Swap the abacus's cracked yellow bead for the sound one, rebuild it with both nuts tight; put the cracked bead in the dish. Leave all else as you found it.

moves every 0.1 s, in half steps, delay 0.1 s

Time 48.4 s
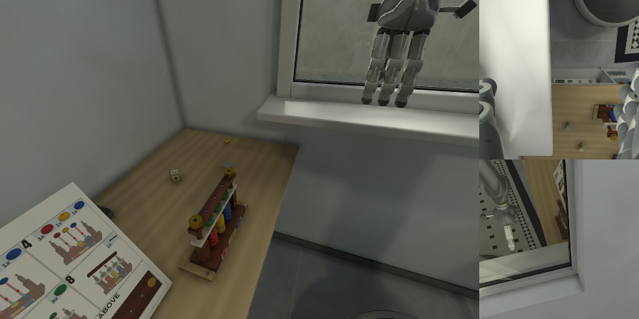C536 R582542378500600500459500409152t500408676i530590678m500590678r470590678e609392329

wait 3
R500498500e501502496
Re502504491
Re504506490
Re502508489
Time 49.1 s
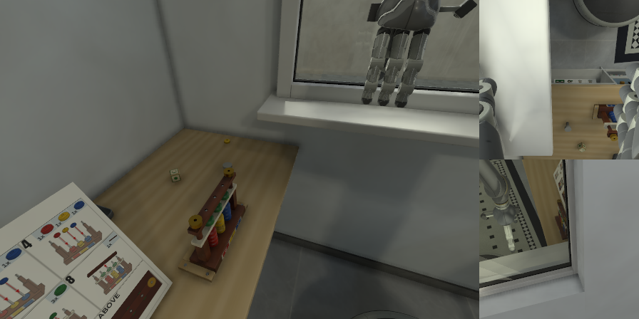C536 R582542378500600500459500409152t500408676i530590678m500590678r470590678e609393327

Re504510487
Re505510486
Re505512483
Re503514481
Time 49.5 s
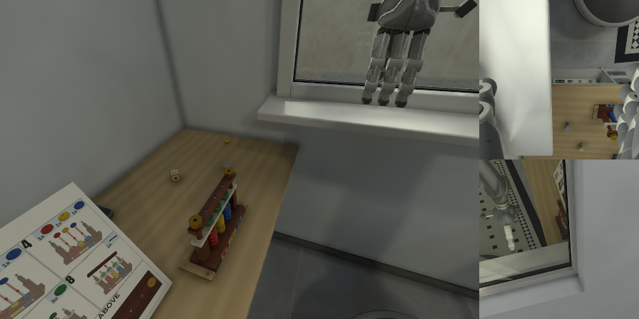C536 R582542378500600500459500409152t500408676i530590678m500590678r470590678e610395324

Re505516480
R500498500e506516478
Re505518477
Re503522476
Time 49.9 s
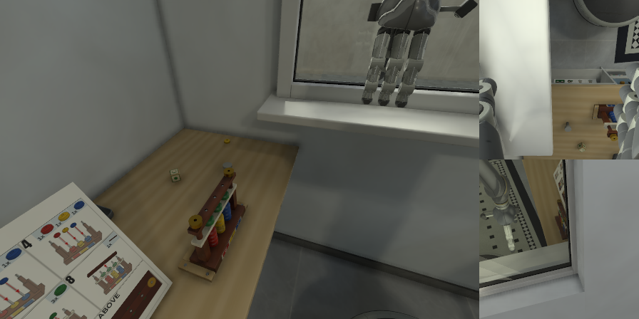C536 R582542378500600500459500409152t500408676i530590678m500590678r470590678e611399319

Re504524474
Re504524474
Re502524474
Re502526474
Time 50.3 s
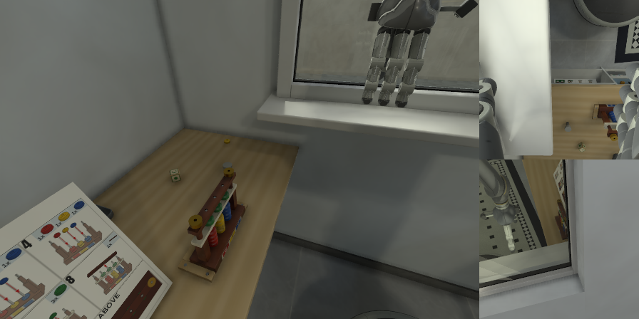C536 R582542378500600500459500409152t500408676i530590678m500590678r470590678e612404314

Re502528474
Re502528474
Re500528476
Re500528476
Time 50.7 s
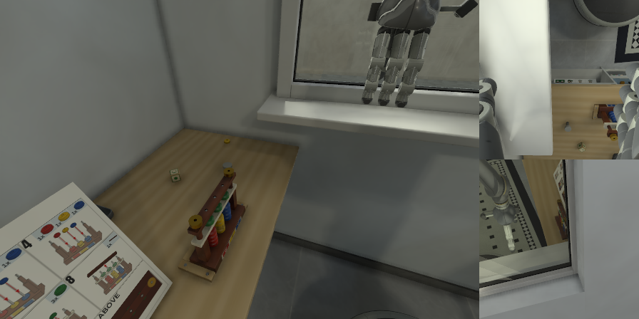C536 R582542378500600500459500409152t500408676i530590678m500590678r470590678e612410308

Re500530476
Re499532477
Re499532477
Re500532479
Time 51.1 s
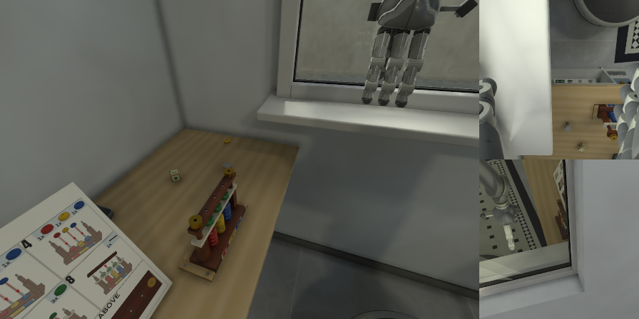C536 R582542378500600500459500409152t500408676i530590678m500590678r470590678e612417302

Re500532479
Re499532480
Re498532482
Re498532482
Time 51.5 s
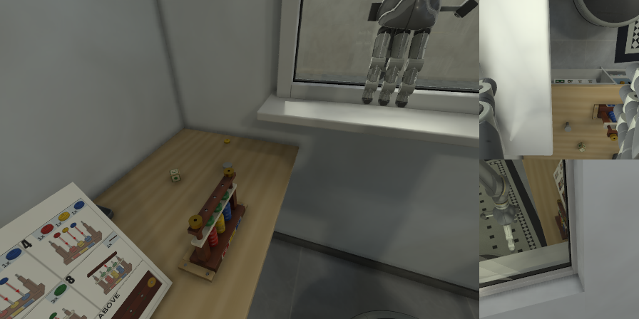C536 R582542378500600500459500409152t500408676i530590678m500590678r470590678e612424298

Re498534482
R500502500e498536482
Re499536483
Re498534485
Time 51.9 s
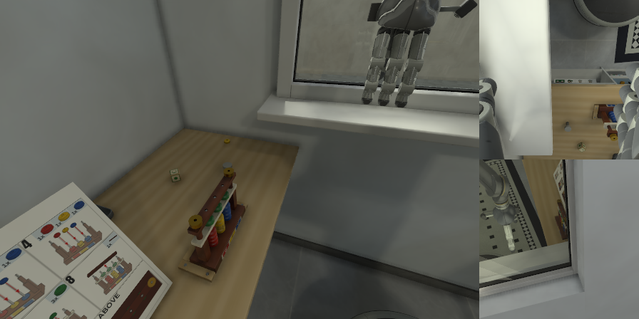C536 R582542378500600500459500409152t500408676i530590678m500590678r470590678e611431293

Re498528487
Re500524492
Re500520494
Re500518494
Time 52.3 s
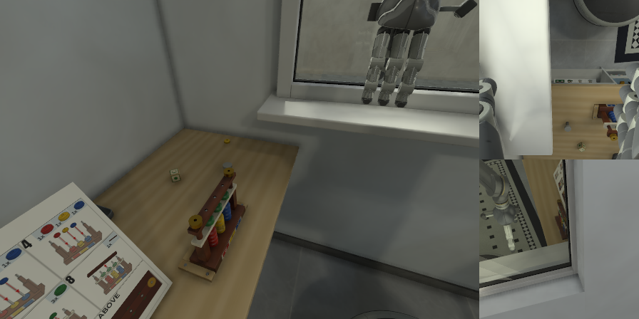C536 R582542378500600500459500409152t500408676i530590678m500590678r470590678e611437291

hold
Re498512496
hold
hold
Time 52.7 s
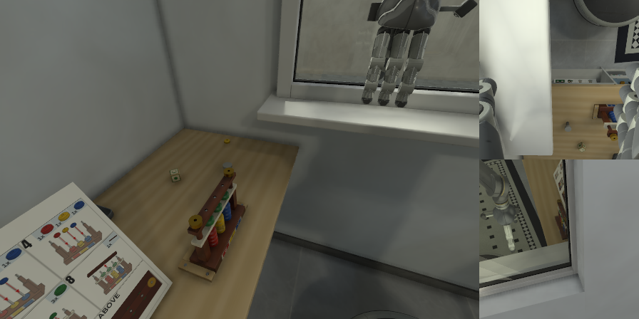C536 R582542378500600500459500409152t500408676i530590678m500590678r470590678e611439290

R500502500
hold
hold
hold
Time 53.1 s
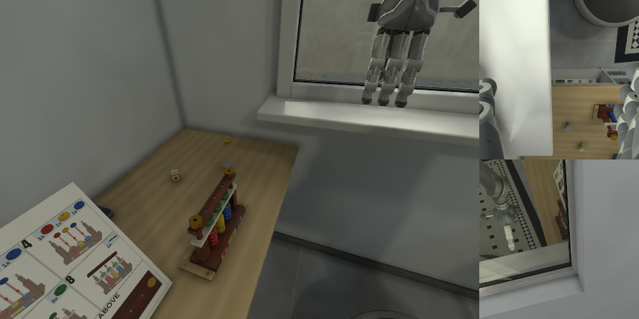C536 R582542378500600500459500409152t500408676i530590678m500590678r470590678e611439290

B502500500
R500500500 B509500500
B522500500
B535500499
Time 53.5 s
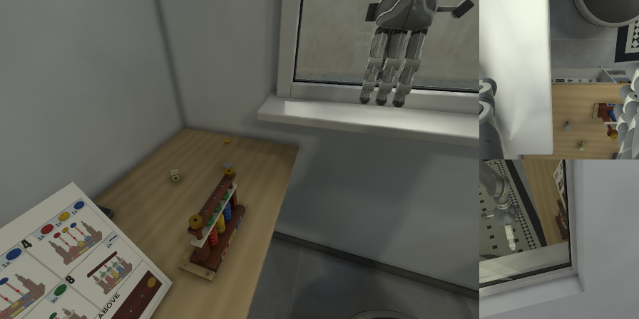C536 R576542381500600500459500409152t500408676i530590678m500590678r470590678e607439292

B547500499
B555500499
B559500499
B560500499
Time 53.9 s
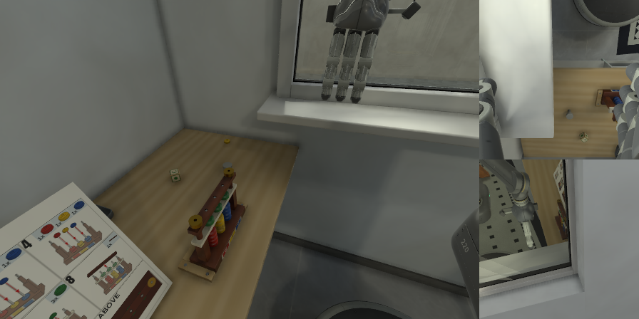C536 R557542389500600500459500409152t500408676i530590678m500590678r470590678e586439301

B558500499
B553500499
B544500499
B533500499
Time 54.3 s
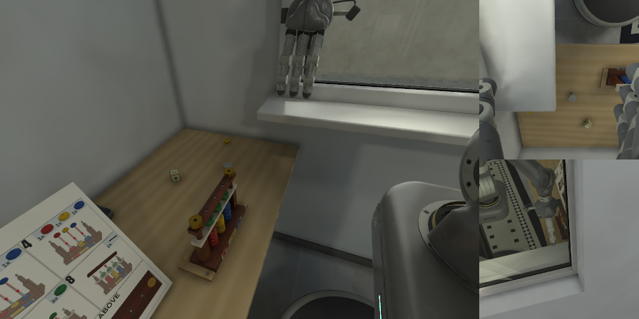C536 R536542399500600500459500409152t500408676i530590678m500590678r470590678e565439311

B520500500
hold
hold
B500500500
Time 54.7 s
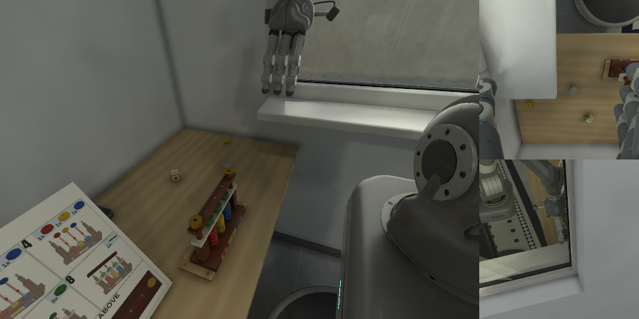C536 R532542401500600500459500409152t500408676i530590678m500590678r470590678e560439313

Ri500504499r500504499
Ri500514494r500514494
Ri500524486r500524486
Ri500520488r500520488
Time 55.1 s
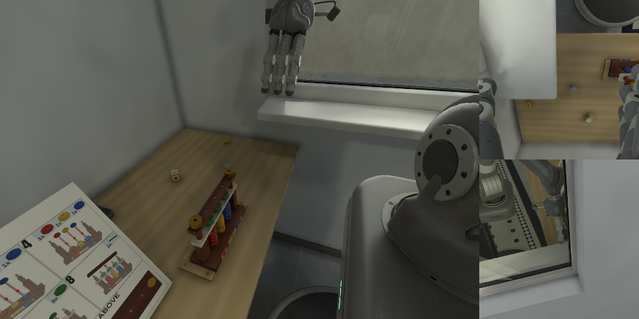C536 R532542401500600500459500409152t500408676i530604672m500590678r470604672e560439313

Ri500516489r500516489
Ri500513490r500513490
hold
hold
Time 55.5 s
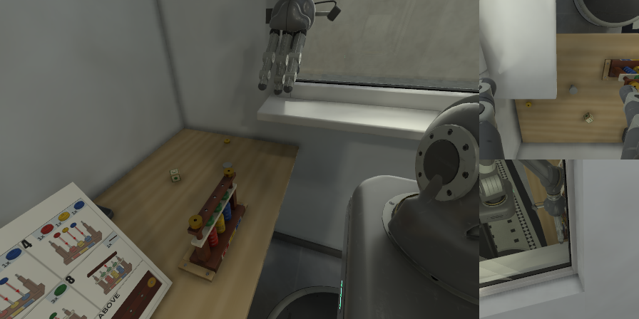C536 R531542401500600500459500409152t500407676i530623659m500590678r470623659e560439313

R496502496500512500500t500502500i500502498m500499500r500502498
R491506492500526500500t500510500m500490500
R485510484500548500500t500512500m500488500
R479514478500570500500t500510499m500489499
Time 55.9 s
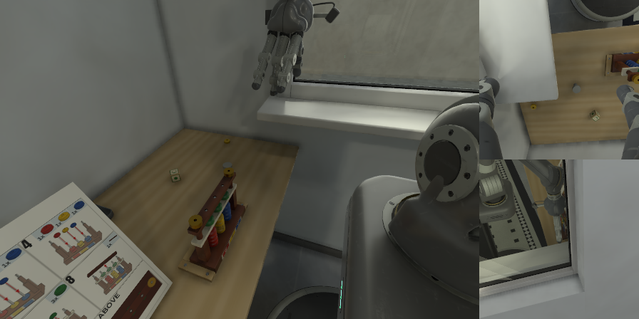C536 R530544400500600500441500419142t500416677i530624657m500581679r470624657e559439312

R476516476500582500500t500509499m500490499
R475518474500586500500t500507500m500489500
R474518472500586500500t500507500m500488500
R474518472500586500500t500507500m500488500
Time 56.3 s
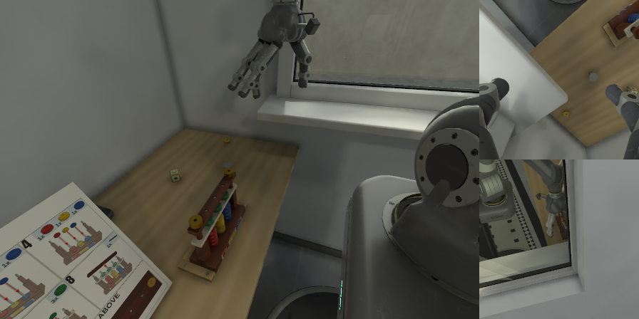C536 R524547394500600500404500472119t500425676i530625657m500567678r470625657e557438310

R474518472500586500500t500507500m500488500
R476516476500586500500t500508500m500488500
R476516476501584501500t500508499m500488500
R475516474501582501500t500509499m500488500
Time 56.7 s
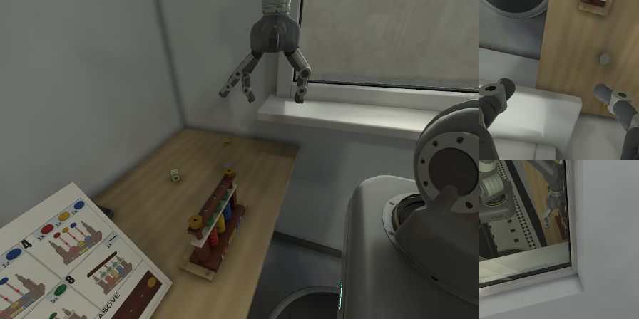C536 R519551388500600500407500536095t500434676i530625657m500552678r470625657e555438308

R474518472499582501500t500509500m500488500
R475518474499584501500t500510500m500488500
R476518476500584500500t500510500m500488500
R476516476500582500500t500510500m500488500
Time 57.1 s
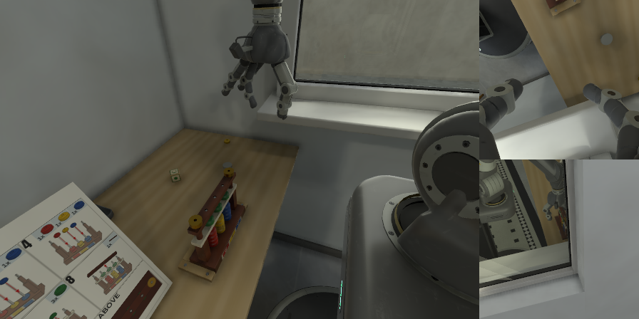C536 R513555383500600500447500585070t500444676i530625657m500538678r470625657e554438307

R476516473500582500500t500511500m500495500
R476516473500582500500t500512500m500495500
R475516474501584501500t500512500
R475518474501584501500t500512500
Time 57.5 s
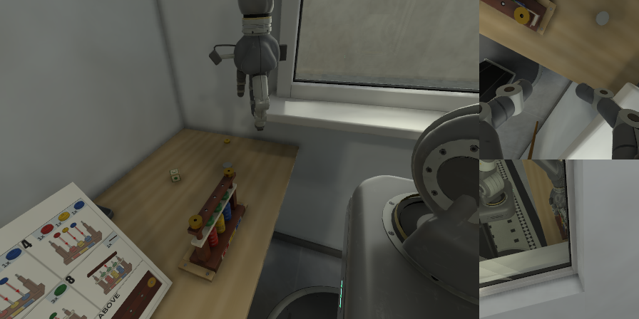C536 R508559377500600500508500600050t500457676i530625657m500530678r470625657e552438306

R476518473499582501500t500512500
R475518474499582501500t500508498i500497502m500486496r500497502
R476518476500584500500t500504500i500501500m500499500r500501500
R477516474500584500500t500502500i500501499m500503501r500501499e497500503
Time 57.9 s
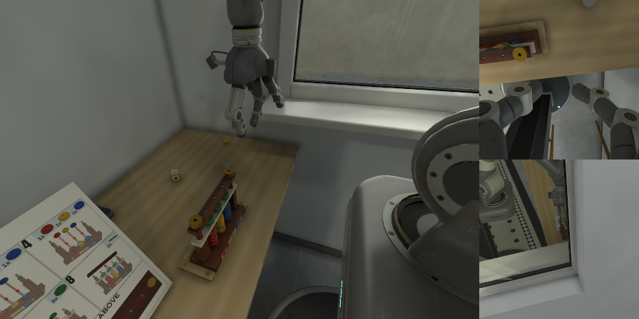C536 R502563371500600500566500575032t500468675i530623658m500522676r470623658e550438306

R475516474500582500500e499500504
R475516474500584500500
R475518474500584500500
R475518474501582501500
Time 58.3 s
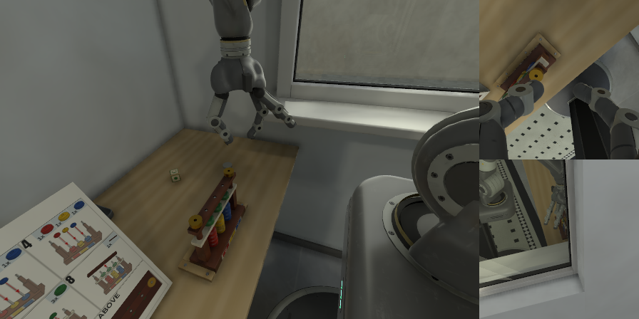C536 R497567365500600500598500521037t500468676i530624657m500529678r470624657e549438307

R477516474501584501500
R476516476500582500500
R476516476499578501500
R482512481499558501500
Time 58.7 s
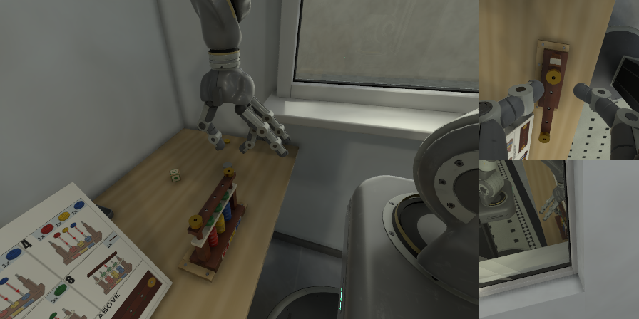C536 R491571360500600500591500460037t500468676i530624657m500529678r470624657e546439307

R489508488500536500500
R496504496500518500500
R499500499500506500500
hold
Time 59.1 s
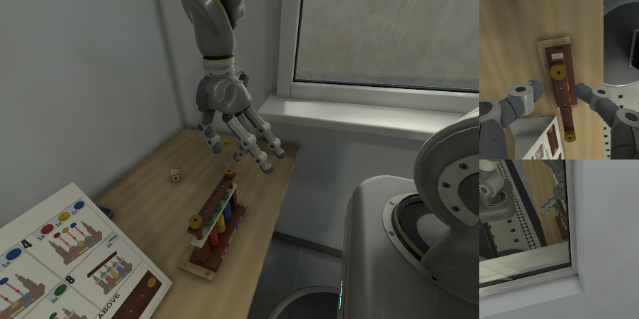C536 R490572358500600500583500444037t500468676i530624657m500529678r470624657e545439307

hold
R499514501500490500500
R499530501500480500500
R500548500500472500500
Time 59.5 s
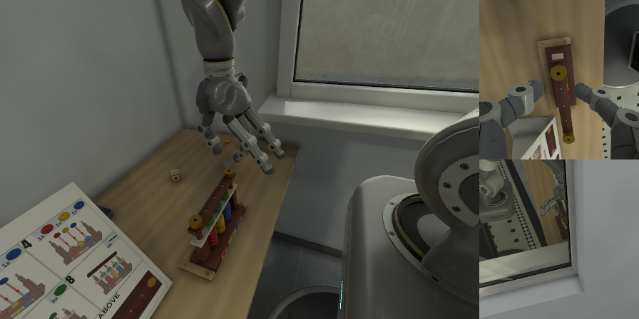C536 R490575358500600500587500450037t500468676i530624657m500529678r470624657e544439309

R503556500500468500500
R503552500500478500500
R500538500
R500520500501500501500
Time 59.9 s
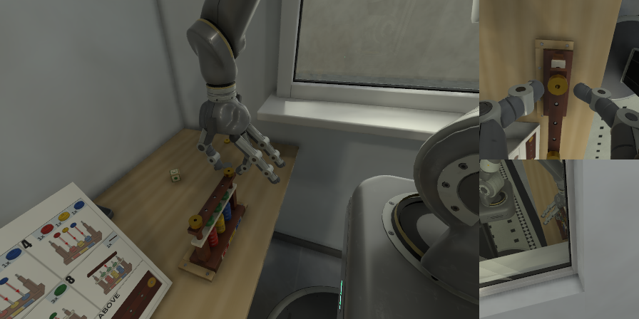C536 R490586358500600500593500464037t500469676i530624657m500529678r470624657e539442316

hold
hold
hold
Rt500504500m500495500
Rt500511500m500489500
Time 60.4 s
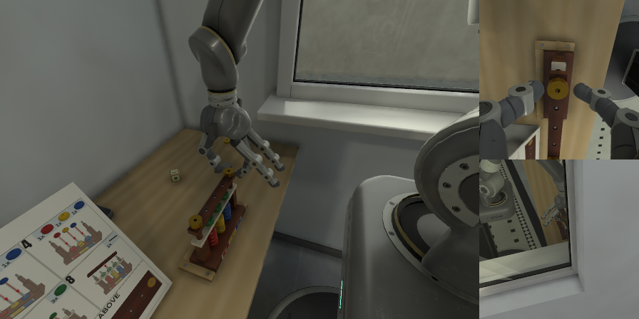C536 R490586358500600500593500464036t500469676i530624657m500528678r470624657e539442316

Rt500502500m500498499
Rt500504499i500498502m500493498r500498502
Rt500508497i500494505m500487495r500494505
Rt500513495i500493506m500480492r500493506
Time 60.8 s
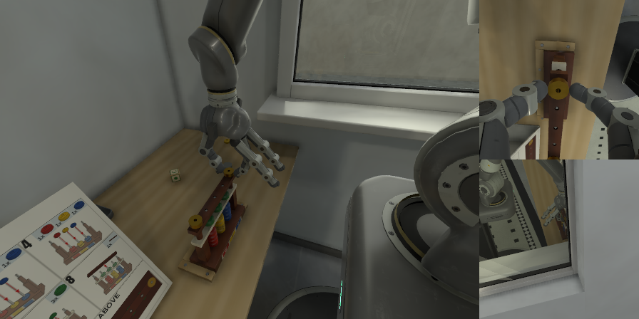C536 R490586358500600500593500464025t500474676i530623658m500522677r470623658e539442316

R500500500500496500500t500513496i500492506r500492506
R499498499500472500500t500514496i500492506m500481493r500492506e509500508
R499498499500444500500i500492506r500492506
R500498500500420500500i500492505r500492505
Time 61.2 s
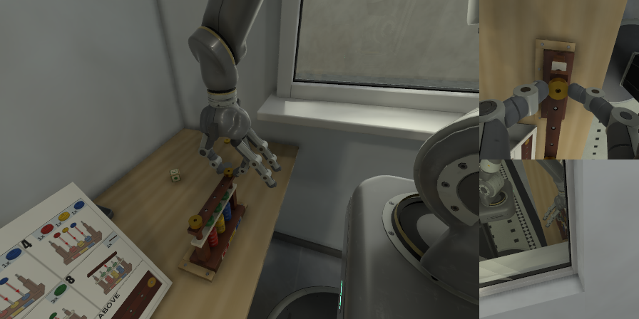C536 R490586358500600500598500478022t500475675i530614665m500521677r470614665e540442318

R500498500500402500500i500492505r500492505
R500500500500394500500i500492505m500480492r500492505
R500500500500392500500i500492505r500492505
R500498500500394500500i500492504r500492504e518504516
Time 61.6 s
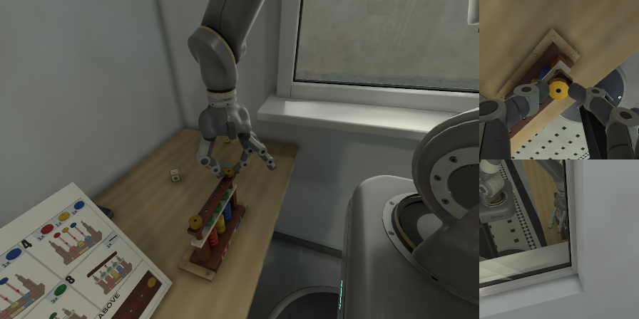C536 R490586358500600500586500551022t500475675i530604672m500521677r470604672e543443320

R500498500500394500500
R500500500500394500500i500495502r500495502
R500500500500394500500
R500498500500394500500e520506520
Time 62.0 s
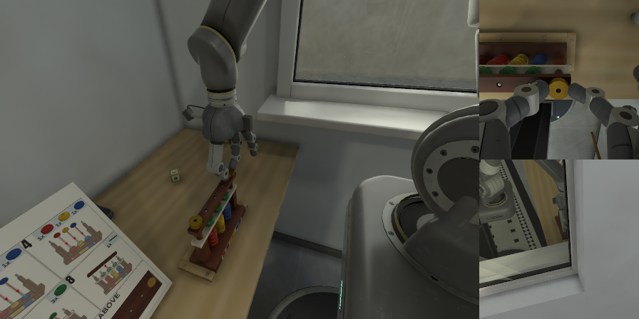C536 R490586358500600500522500597022t500476675i530597675m500521677r470597675e546444323

R500498500500394500500
R500500500500394500500
R500500500500392500500e520508523
R500498500500392500500
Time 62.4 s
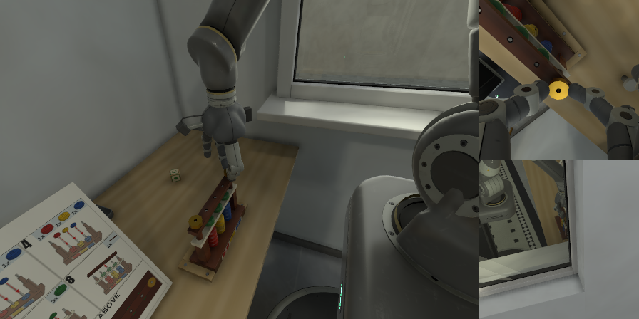C536 R489586358500600500444500583022t500476675i530596676m500521677r470596676e551445328

R500498500500394500500
R500500500500394500500e524512527
R500500500500394500500
R500498500500394500500
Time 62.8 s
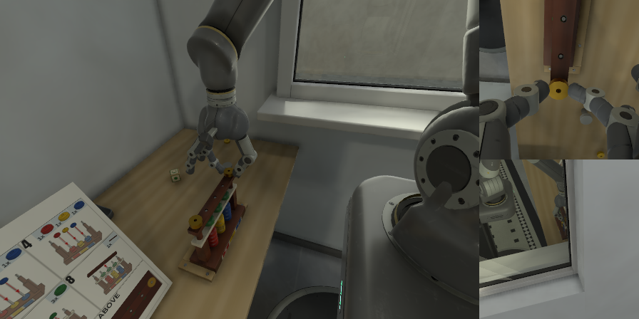C536 R489586358500600500400500505022t500476675i530596676m500521677r470596676e556448334

R500498500501394499500e527516530
R500500500500394500500
R503500500500394500500
R501498499500394500500
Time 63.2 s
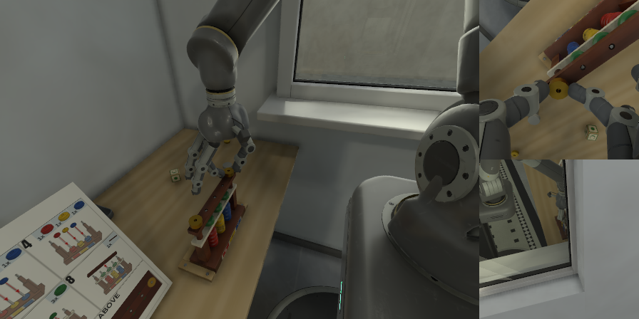C536 R490586358500600500421500438022t500476675i530596676m500521677r470596676e561451340

R500500500500394500500
R500500500500394500500e526522531
R500498500500398500500
R500500500500414500500
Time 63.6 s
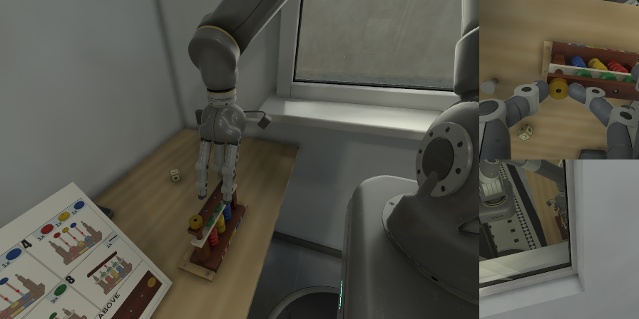C536 R490586358500600500491500400022t500476675i530596676m500521677r470596676e567456346

R500500500500432500500
R499498499500460500500
R500500500500486500500
hold
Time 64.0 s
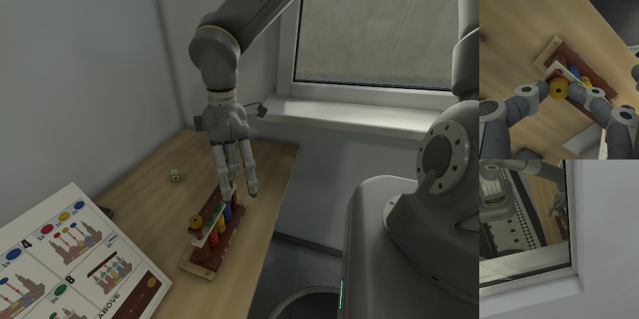C536 R490586358500600500533500405022t500476675i530596676m500521677r470596676e569458349

hold
R500500500500504500500t500510496m500484494
R500500500500510500500t500504499m500494498
R501500499500526500500t500499500m500501500e498498496
